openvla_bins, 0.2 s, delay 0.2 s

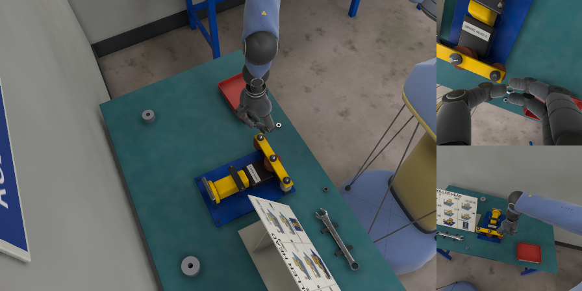R 128 -70 1242, 9 51 86, -71 -58 41, 2, tips 0 -16 159, 15 8 160, -15 9 160. Base. Camera 1182, -8 -51 -86

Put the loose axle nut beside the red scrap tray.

124 122 133 133 166 191 0 128 128 128 128 128 128 128 128 128 128 128 128
